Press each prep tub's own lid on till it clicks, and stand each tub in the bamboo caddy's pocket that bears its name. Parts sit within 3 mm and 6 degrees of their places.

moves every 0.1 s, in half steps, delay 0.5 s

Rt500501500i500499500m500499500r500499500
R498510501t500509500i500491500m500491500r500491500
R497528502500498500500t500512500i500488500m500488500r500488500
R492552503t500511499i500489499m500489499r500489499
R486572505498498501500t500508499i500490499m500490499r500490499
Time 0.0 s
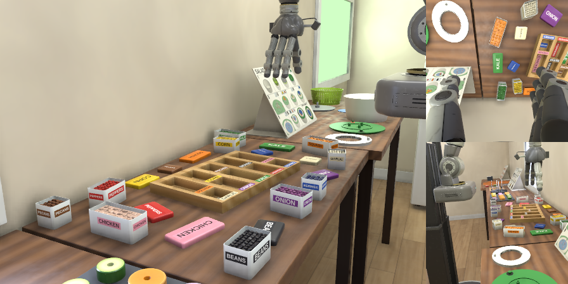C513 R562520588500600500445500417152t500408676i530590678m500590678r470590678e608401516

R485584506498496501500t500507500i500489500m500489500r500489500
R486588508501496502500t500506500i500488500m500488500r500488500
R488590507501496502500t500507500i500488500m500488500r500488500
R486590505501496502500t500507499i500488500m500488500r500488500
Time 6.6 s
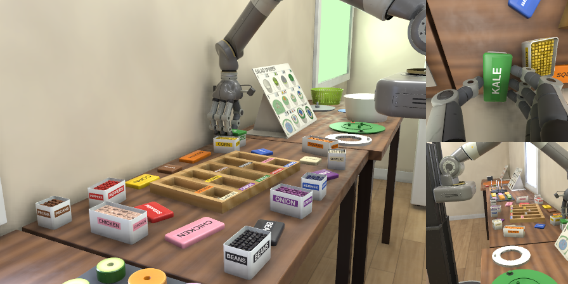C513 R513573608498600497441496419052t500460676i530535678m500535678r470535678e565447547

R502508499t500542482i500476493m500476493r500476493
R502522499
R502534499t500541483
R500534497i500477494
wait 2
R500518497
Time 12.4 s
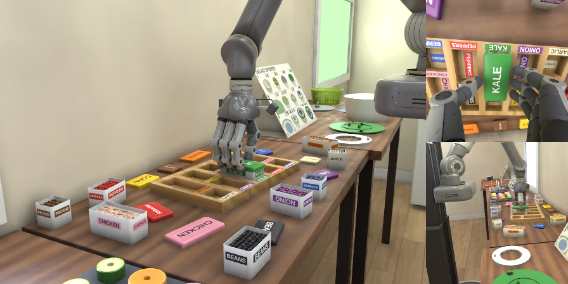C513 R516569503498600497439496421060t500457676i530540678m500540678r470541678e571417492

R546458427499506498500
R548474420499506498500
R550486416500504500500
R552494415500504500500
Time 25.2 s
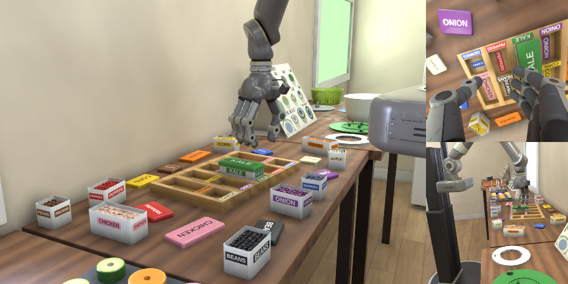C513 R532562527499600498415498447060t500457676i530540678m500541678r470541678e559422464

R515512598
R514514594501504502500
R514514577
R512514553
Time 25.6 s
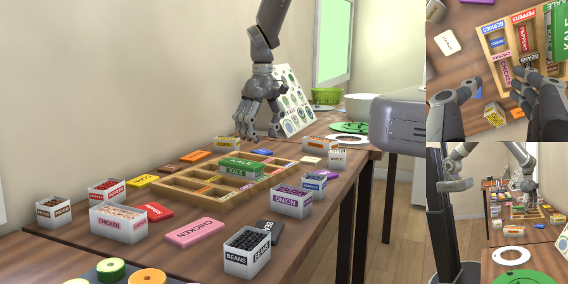C513 R535564550498600498415498448060t500457676i530540678m500541678r470541678e559433477

R503508525
R499502506
R497498500
hold
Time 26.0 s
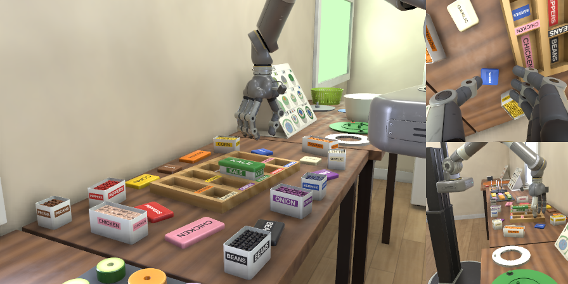C513 R539567570499600498414498450060t500457676i530540678m500541678r470541678e561447490

R501504502
R501520502
R500540500
R499554498
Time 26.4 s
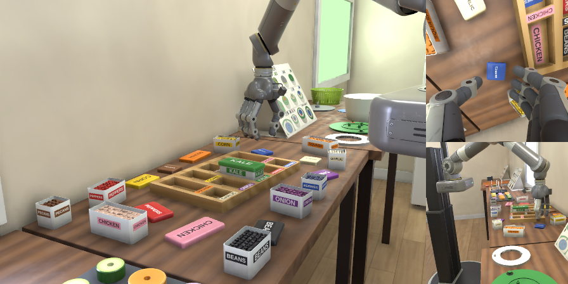C513 R539568573498600499414498450060t500457676i530540678m500541678r470541678e562450492

R500556500
R500546500
R500532500t500504500i500496500m500496500r500496500
R500516500t500512500i500488500m500488500r500488500
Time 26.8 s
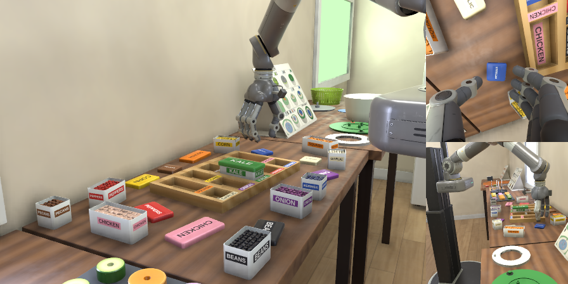C513 R539572574498600499414498450060t500457676i530540678m500541678r470541678e562451492

R499512498t500512500
Rt500512500i500490500m500490500r500490500
Rt500502500i500501500m500501500r500502500
Rt500505498m500500499r500502499
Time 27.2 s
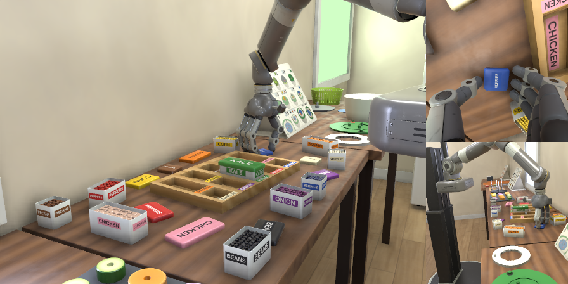C513 R539583574498600499413498450059t500458676i530540678m500540678r470540678e561458495

hold
R498508497t500507498i500498499m500498499r500498499
R498494497e499494496
R498474494
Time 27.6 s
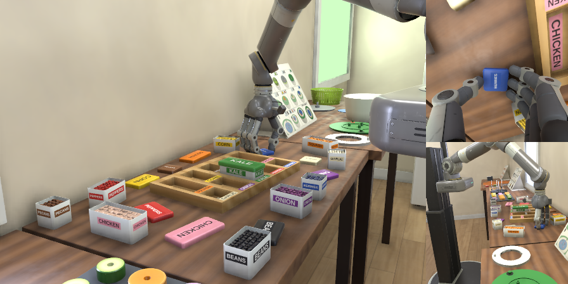C513 R539582574499600500413499450051t500459677i530533679m500534679r470533679e560458495

R501442487500498500500
R507420475500496500500
R512422449500492500500
R514436425500488500500
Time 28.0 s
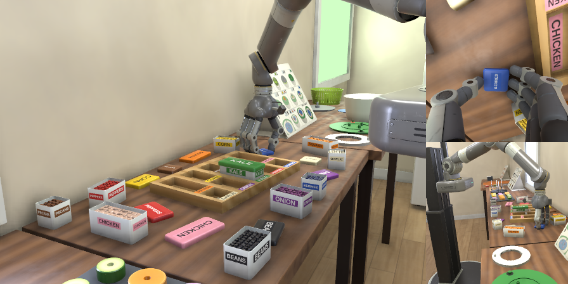C513 R539582574499600499414499450051t500460675i530534678m500535678r470535678e560458495

R515458409499486498500
R517476401499484498500
R519490397499484498500e509438444
R520498396499484498500e510446446
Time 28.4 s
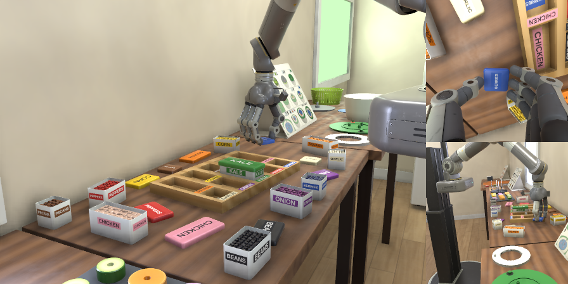C513 R541568567498600500415498447051t500460675i530535678m500535678r470535678e562444488

R520500396497484500500e513452451
R519500397497484500500e516454451
R520500399499486498500
R519500397499486498500
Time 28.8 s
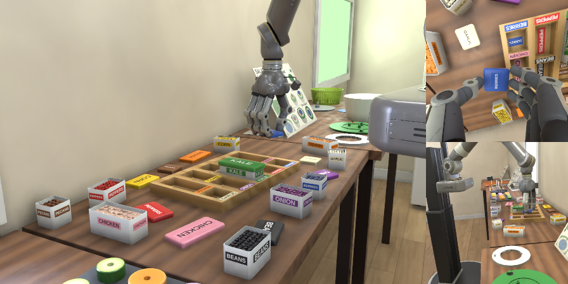C513 R544561546499600500422499437051t500460675i530535678m500535678r470535678e565427475

R517500395499484498500
R520500396499484498500
R521500397499484498500
R521500397499486498500
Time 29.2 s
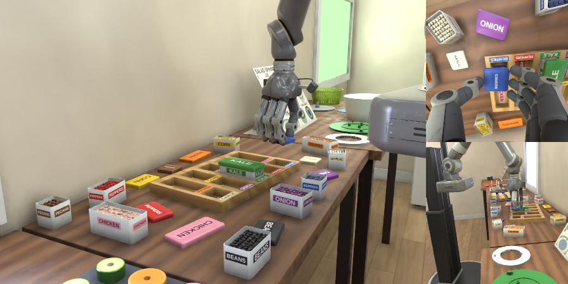C513 R548561526499600500429499429051t500460675i530535678m500535678r470535678e568418466

R520506399499486498500
R520512406500486500500
R516520427498490501500
R511522450497494500500
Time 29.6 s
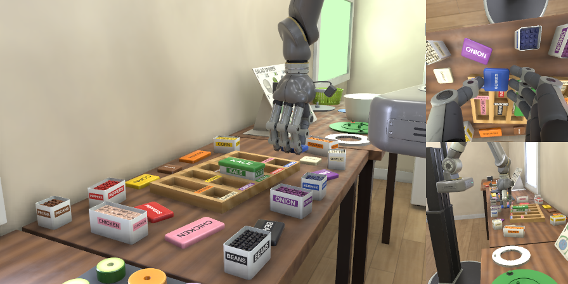C513 R553561503500600500438500421051t500460675i530535678m500535678r470535678e572410455

R505514476
R501504494
hold
hold
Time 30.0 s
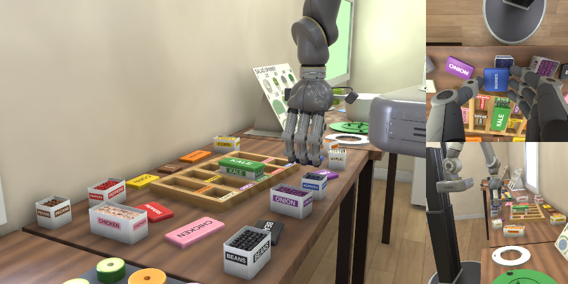C513 R558564480499600501448500415051t500460675i530535678m500535678r470535678e577404445

R498516501500502500500
R498530501500506500500
R498530501500506500500
R500524503
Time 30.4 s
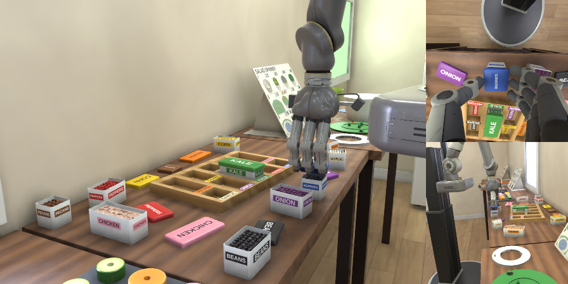C513 R558566477500600500449500414051t500460675i530535678m500535678r470535678e576405445

R501518502497500502500
R501514502494500505500
hold
hold
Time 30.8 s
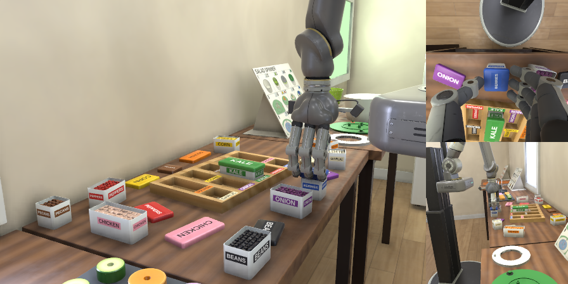C513 R558571477500600500446500416051t500460675i530535678m500535678r470535678e573408450

Rt500504500m500495499
hold
Rt500508499i500495499m500494499r500496500
Rt500522495i500488498m500487498r500489498
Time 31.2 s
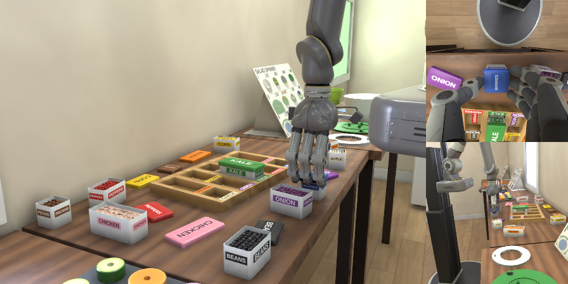C513 R558574477498600497446496416052t500461675i530535678m500536678r470535678e574410456

Rt500536488i500481495m500479495r500481496
Rt500543483i500477493m500475493r500478494
R502506499
R502520499m500475493
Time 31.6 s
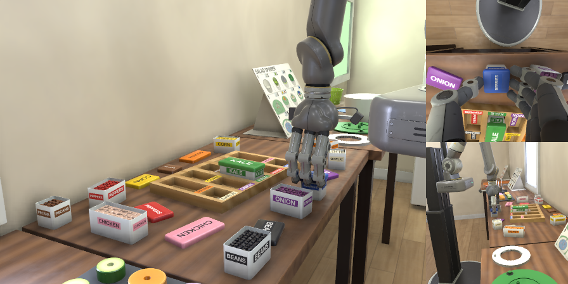C513 R558574477498600497446497416051t500461675i530534678m500535678r470534678e574410456

R502532499
R500532497t500541483i500478494m500475494r500480494
hold
Ri500477494m500472493r500495499
Rt500534485i500476494m500471493r500497500
Rt500526490i500481496m500477495r500498500
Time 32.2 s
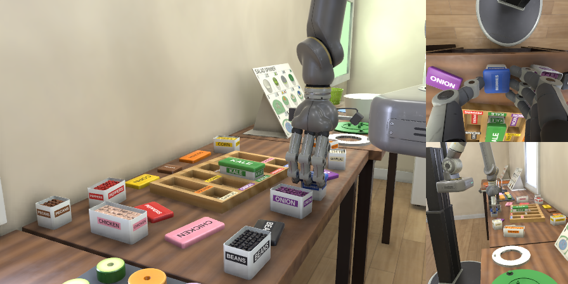C513 R558574477498600497446497416049t500463675i530533677m500535678r470531677e574410457

Rt500509498i500494499m500492499r500499500
Rt500499500i500501500m500501500r500501499
Rt500498500i500502500m500502500r500503500
Rt500497500i500503500m500503500r500504500
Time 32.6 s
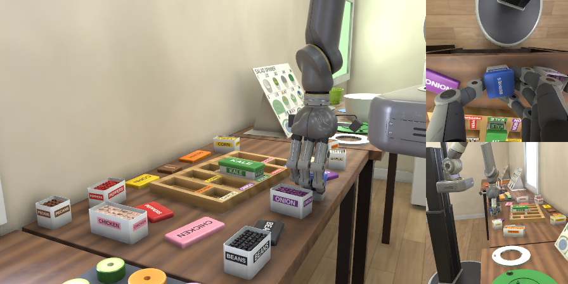C513 R558578477498600497446496416044t500471673i530533677m500538678r470514673e572413460

Rt500497500i500503500m500503500r500505501
Rt500491501i500506500m500505499r500519503
Rt500491502i500504500m500503499r500520504
Ri500502500m500499500r500518504
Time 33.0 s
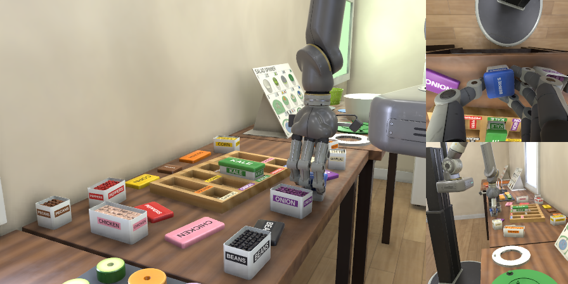C513 R558578477498600497446496416047t500469673i530535678m500540679r470513672e572413461

Rm500496500r500510502
R500494500t500498501r500505501
R501462502502494499500t500498501m500498500r500503501
R501434502503490498500e520456423
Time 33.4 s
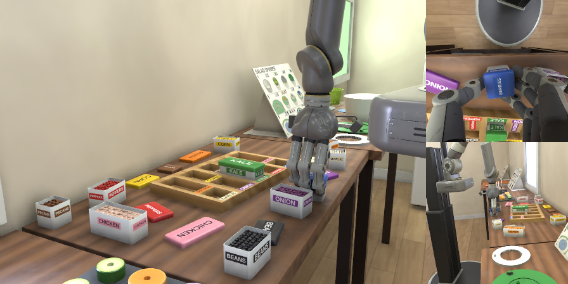C513 R558578477498600497446496416054t500465673i530538678m500543678r470521674e572413461

R500452497e513470441
R500486497e503492480
Re499500498
Rt500504500i500496501m500496500r500496500
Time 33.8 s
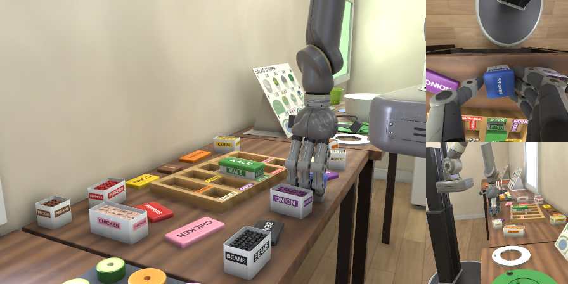C513 R558577477498600497446497416060t500458675i530540678m500541678r470539677e573410457

Rt500512500i500489501m500488500r500488500
Rt500512500i500488500m500488500r500488500
R498500501t500512500i500487500m500488500r500488500
Rt500513500i500487500m500488500r500488500
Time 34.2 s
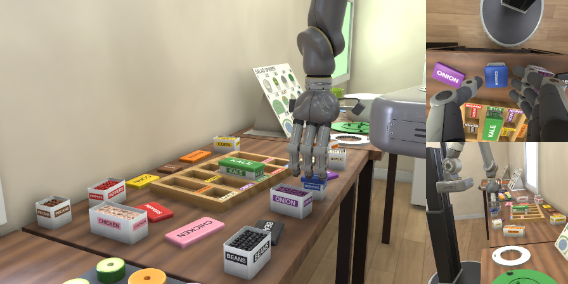C513 R558569477499600498449498414060t500457676i530540678m500541678r470540678e575406449

Rt500512500i500489500m500489500r500489500
Rt500511497i500495498m500494498r500494498
Rt500503500i500496500m500497500r500497500
Rt500508497i500495499m500496499r500495499
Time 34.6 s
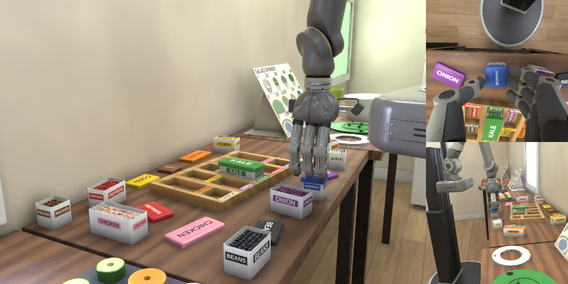C513 R558569477499600498449498414040t500467676i530530678m500530678r470530678e575406449

Rt500519492i500489497m500489497r500489497
Rt500503499i500498499m500498499r500498499
Rt500495503i500503501m500502501r500503501
hold
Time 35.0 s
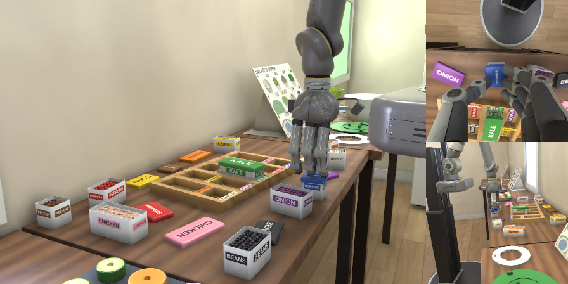C513 R558569477499600498449498414018t500478676i530519678m500520678r470519678e575406449

R500508500
R501516502
R501526502
R499538498t500497501
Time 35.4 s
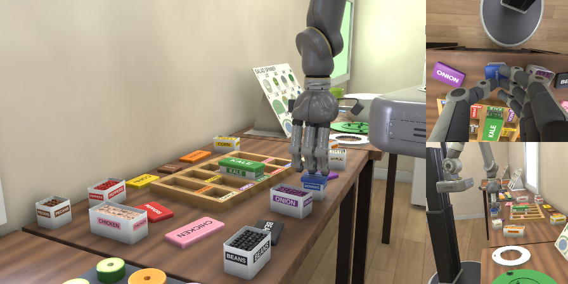C513 R558569477499600498449498414001t500489672i530513676m500514676r470513676e575406449

R498540497t500496502m500500501
R499540498498498501500t500500501m500500501r500499500
Rt500507499i500497500m500497500r500496499
Rt500515495i500492498m500493498r500491497
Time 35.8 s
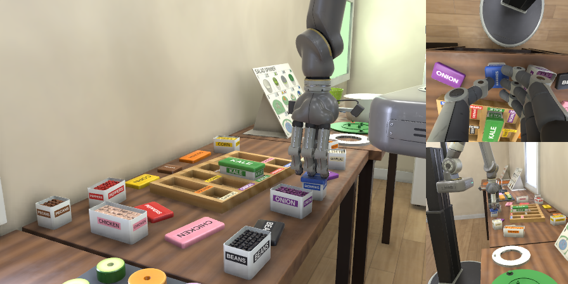C513 R558570477499600499449499414011t500483674i530517678m500517678r470517678e574407451

R499536498t500522491i500488496m500489496r500488495
R498516497i500489497m500489497
R502492503t500511495r500496498
R505486504t500498500i500506502m500502502r500507502
